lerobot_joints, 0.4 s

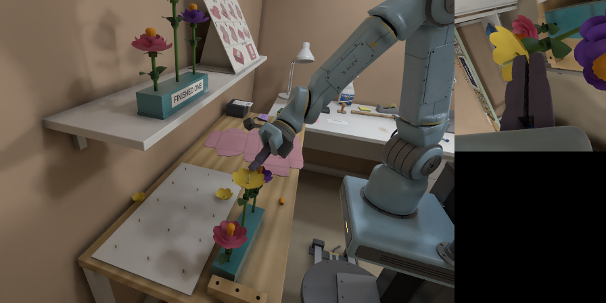R joints -38 15 -15 129 99 33 114, 467 275 225, 42 63 -66, -7 -70 -71, 1. Torso joints 481. Base. Camera 390 753 535, 25 -83 -50, -95 -32 6
{"j1.pos": -38.0, "j2.pos": 14.9, "j3.pos": -14.8, "j4.pos": 129.2, "j5.pos": 98.7, "j6.pos": 32.5, "j7.pos": 113.7, "grip.pos": 2, "t1.pos": 480.7, "forward.pos": 0.0, "left.pos": 0.0, "turn_left.pos": 0.0}

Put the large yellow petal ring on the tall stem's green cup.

{"j1.pos": -38.0, "j2.pos": 14.9, "j3.pos": -14.8, "j4.pos": 129.2, "j5.pos": 98.7, "j6.pos": 32.5, "j7.pos": 113.7, "grip.pos": 17, "t1.pos": 480.7, "forward.pos": 0.0, "left.pos": 0.0, "turn_left.pos": 0.0}
